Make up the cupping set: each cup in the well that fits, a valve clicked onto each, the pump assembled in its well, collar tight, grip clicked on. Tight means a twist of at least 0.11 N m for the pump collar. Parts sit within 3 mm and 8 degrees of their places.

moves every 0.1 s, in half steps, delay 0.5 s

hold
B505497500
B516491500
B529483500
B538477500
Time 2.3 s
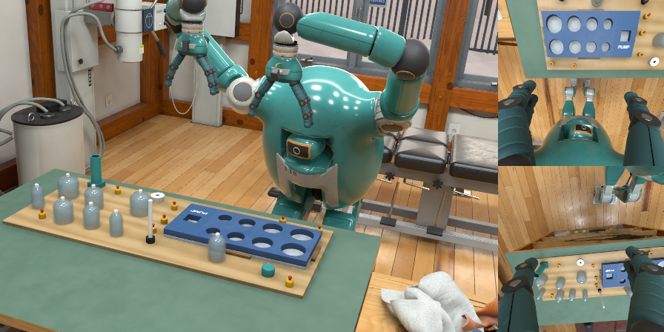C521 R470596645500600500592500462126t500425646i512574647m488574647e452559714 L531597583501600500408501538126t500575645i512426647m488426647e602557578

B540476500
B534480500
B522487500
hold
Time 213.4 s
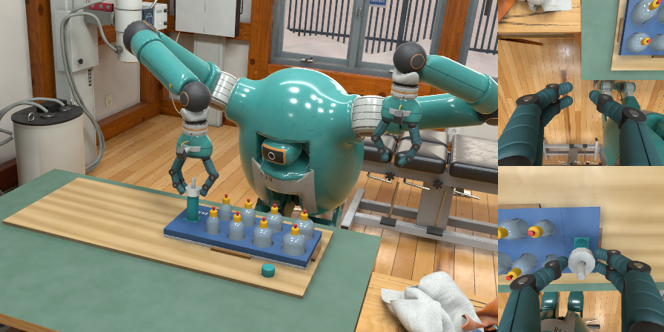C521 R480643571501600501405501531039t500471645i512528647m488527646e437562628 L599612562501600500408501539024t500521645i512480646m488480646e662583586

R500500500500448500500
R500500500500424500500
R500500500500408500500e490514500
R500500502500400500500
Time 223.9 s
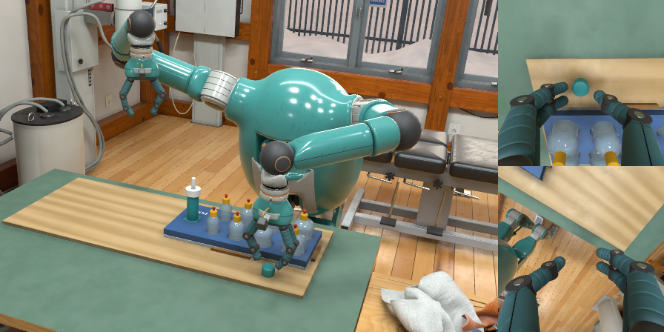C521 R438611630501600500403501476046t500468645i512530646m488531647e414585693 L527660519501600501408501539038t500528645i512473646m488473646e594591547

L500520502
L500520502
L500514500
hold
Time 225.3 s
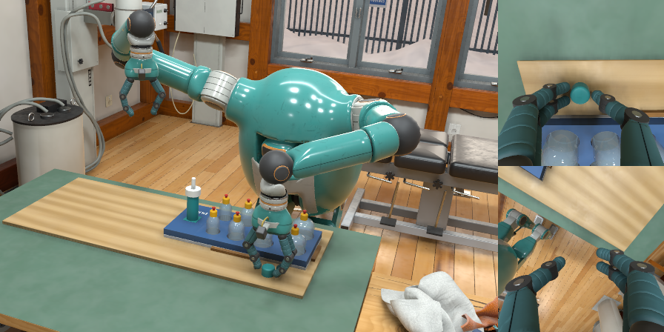C521 R438611630501600500403501476046t500468645i512530646m488531647e414585693 L527665519501600500408501539029t500523645i512477646m488477646e594593547

L495490505t500472484i500523490
L486468514t500471484i500525489m500525489
L471448531t500471484i500526489m500526488
L455442550500500498500m500527488
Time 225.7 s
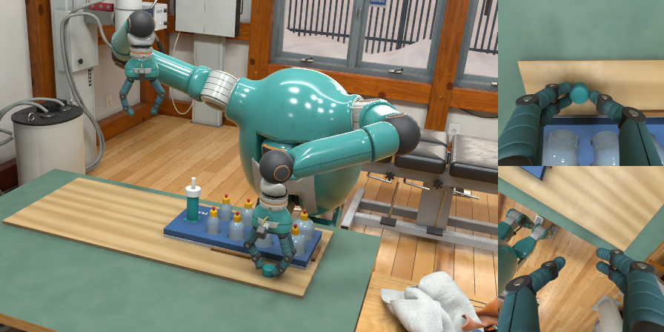C521 R438611630501600500403501476046t500468645i512530646m488531647e414585693 L527664519501600500408501539022t500519645i512480646m488480646e594593547

L443440562
L436444567500500498500
L436448569e446462519
L434448569500500498500e441466522
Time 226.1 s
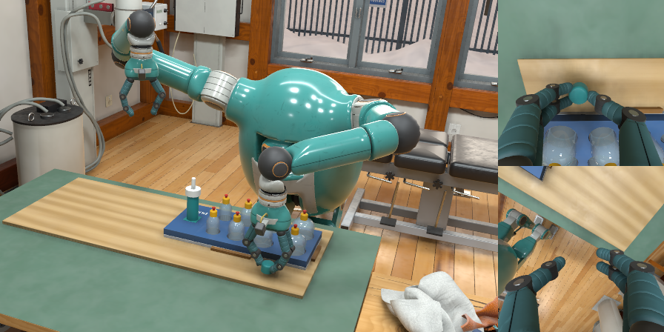C521 R438611630501600500403501476046t500468645i512530646m488531647e414585693 L525660521501600500408501539019t500517643i512481645m488481646e592590547

L432448570e439472524
L434452571e435474527
L434452571500500498500e436474533
L433454572e431476537
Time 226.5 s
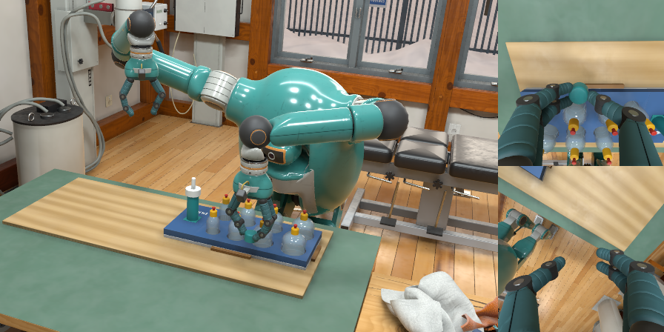C521 R438611630501600500403501476046t500468645i512530646m488531647e414585693 L514649533502600500408502539019t500517643i512481645m488481646e585585549

L432458570e430478542
L433464572500500498500
L441478562
L459496545
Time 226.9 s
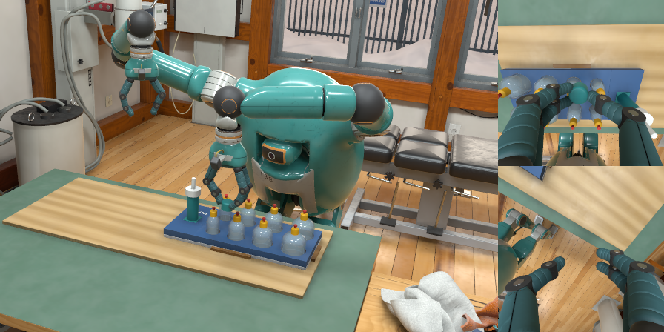C521 R438611630501600500403501476046t500468645i512530646m488531647e414585693 L498636550503600499408503539019t500517643i512481645m488481646e568577557

L478504524
hold
hold
hold
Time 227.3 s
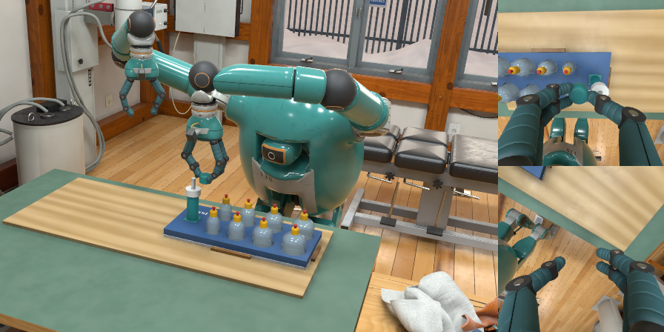C521 R438612630501600500403501476046t500468645i512530646m488531647e414585693 L483628566505600499408505539019t500517643i512481645m488481646e554573567

hold
L500510498
L498516498498500502500
L498518500
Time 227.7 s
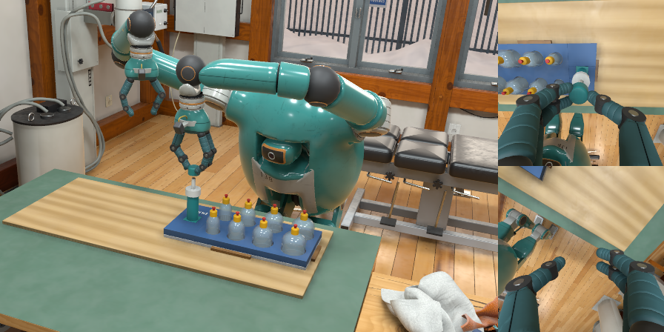C521 R438611630501600500403501476046t500468645i512530646m488531647e414585693 L479628570505600499408505539019t500517643i512481645m488481646e551573568

L500518500500500500500
L500522500
L500524500
L500524500
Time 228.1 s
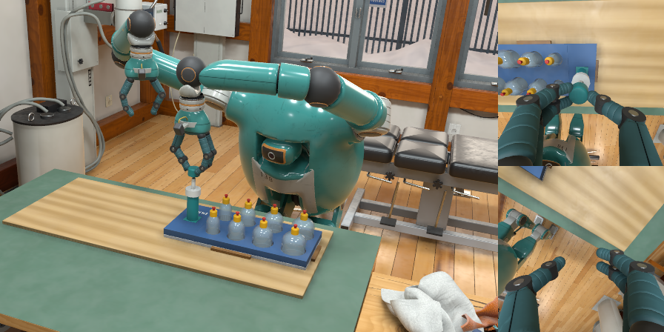C521 R438612630501600500403501476046t500468645i512530646m488531647e414585693 L479630570504600498408504539019t500517643i512481645m488481646e551574568

L502532500
hold
hold
L500516498
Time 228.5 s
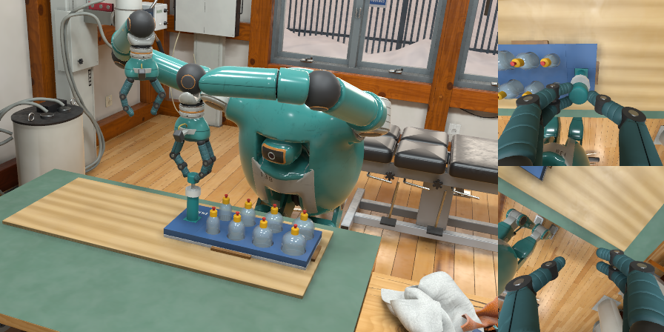C521 R438611630501600500403501476046t500468645i512530646m488531647e414585693 L479633570503600498408504539019t500517643i512481645m488481645e551576567

L500500498
L500482498
L500460500
L500440502
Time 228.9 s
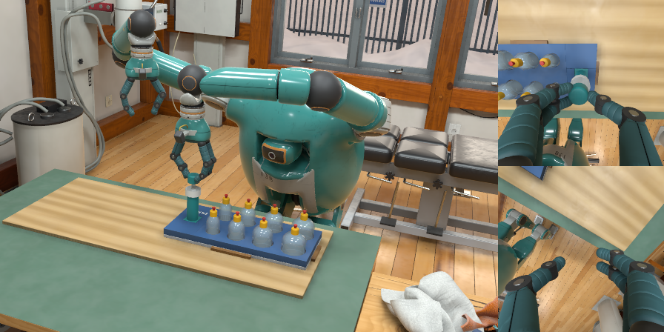C521 R438611630501600500403501476046t500468645i512530646m488531647e414585693 L479634570503600498408504538019t500517643i512481645m488481645e551576567

L500438502
L500460500
L500486498
hold
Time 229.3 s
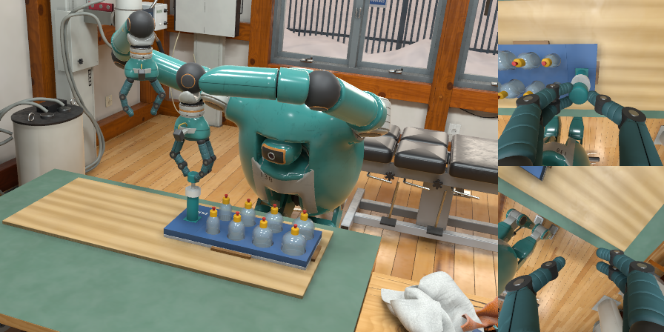C521 R437612630501600500403501476046t500468645i512530646m488531647e414585693 L479630570504600498408504539019t500517643i512481645m488481645e551574568

hold
L500516500
L500534500
L500546500
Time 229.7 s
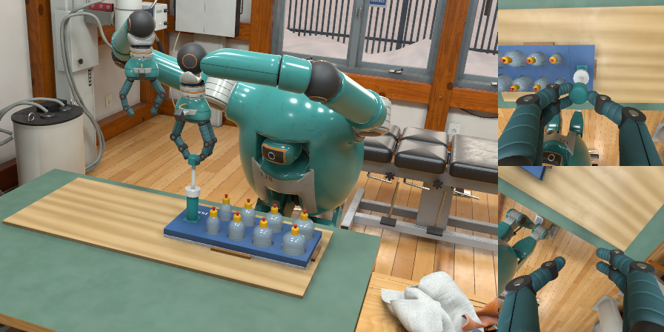C521 R438611630501600500403501476046t500468645i512530646m488531647e414585693 L479621570504600498408504539019t500517643i512481645m488481645e551571570

L500548500
L500540500
L500526500e500504498
L500514500
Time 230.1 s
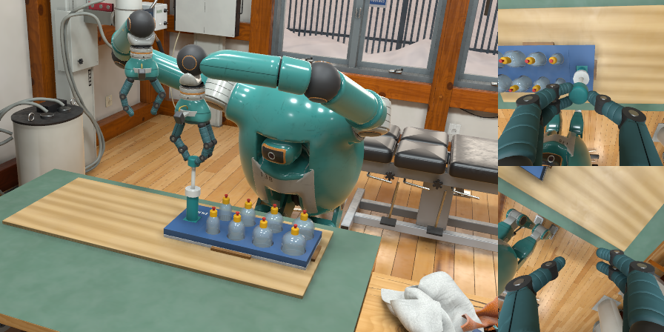C521 R438611630501600500403501476046t500468645i512530646m488531647e414585693 L479623570504600498408504539019t500517643i512481645m488481645e551571570

hold
hold
hold
Lt500484493i500514495m500514495
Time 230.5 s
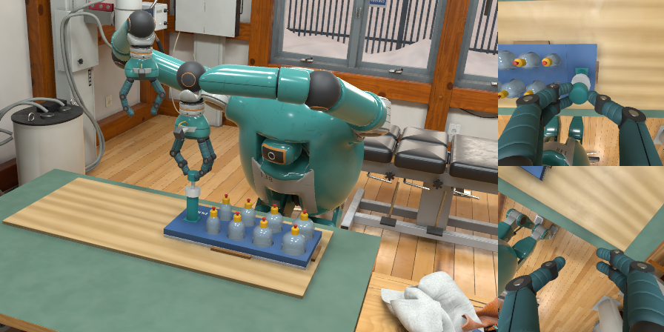C521 R438612630501600500403501476046t500468645i512530646m488531647e414585693 L479633570504600498408504539019t500517643i512481645m488481645e551576567

Lt500500501i500501500m500501500
Lt500501500i500499500m500499500
Lt500502500i500497500m500497500
Lt500503499i500496500m500497500
Lt500509500i500492500m500492500
Lt500514501i500489500m500489500
Lt500511502i500492501
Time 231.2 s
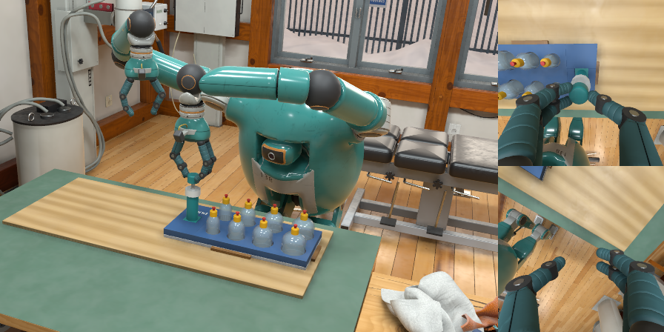C521 R438611630501600500403501476046t500468645i512530646m488531647e414586693 L479633570504600498408504539022t500519644i512479646m488479646e551575567

hold
Lt500503501m500498501
L500490500i500499500
L500470500
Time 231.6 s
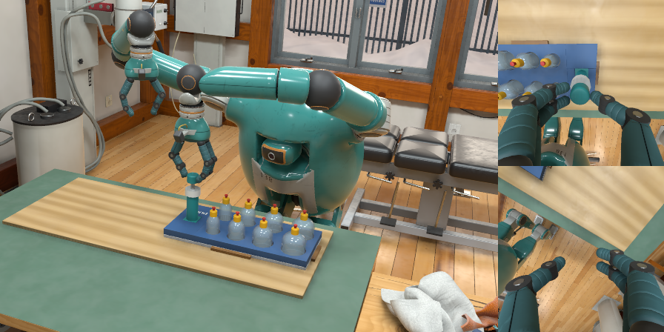C521 R438611630501600500403501476046t500468645i512530646m488531647e414586693 L479633570504600498408504539037t500527644i512472646m488472646e551575567

L509456505
L524456512
L544454521500500502500
L561446529503500504500
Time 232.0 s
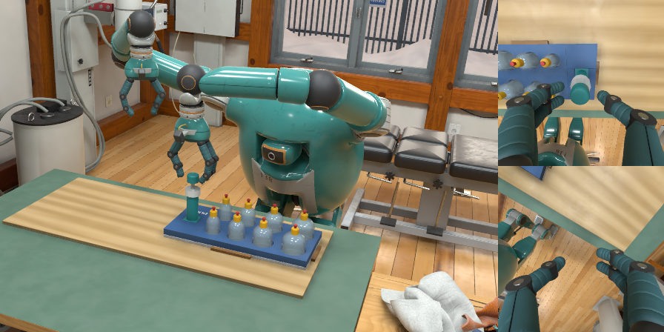C521 R438612630501600500403501476046t500468645i512530646m488531647e414586693 L479633570504600498408504539049t500534645i512468647m488467647e551575567

L562448531
L549464525502500502500
L527480514
L511494504
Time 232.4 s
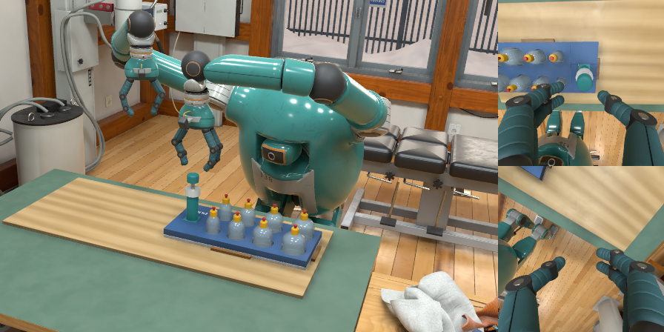C521 R437612630501600500403501476046t500468645i512530646m488531647e414586693 L482625572503600498408504539050t500534645i512467647m488467647e553571568

hold
hold
hold
hold
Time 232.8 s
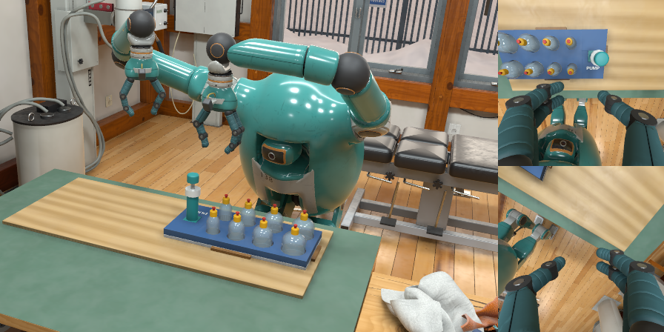C521 R438611630501600500403501476046t500468645i512530646m488531647e414586693 L494615578501600499408501539050t500534645i512467647m488467647e567564564

hold
hold
hold
hold
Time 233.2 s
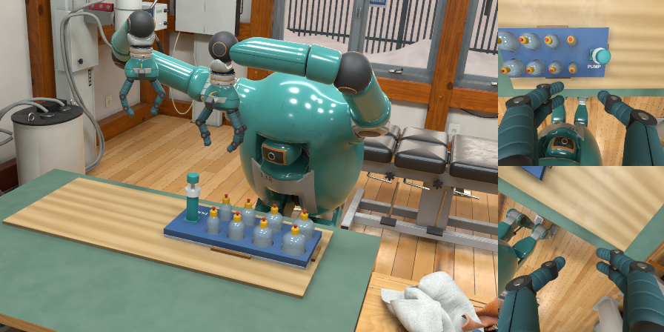C521 R438611630501600500403501476046t500468645i512530646m488531647e414586693 L495615578501600500408501539050t500534645i512467647m488467647e567564564

hold
hold
hold
hold
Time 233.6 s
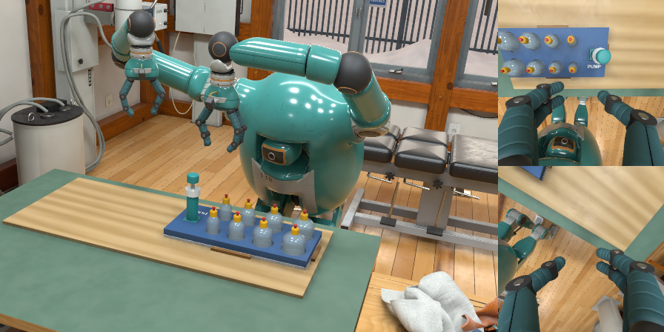C521 R438611630501600500403501476046t500468645i512530646m488531647e414586693 L495615578501600500408501539050t500534645i512467647m488467647e567564564

done
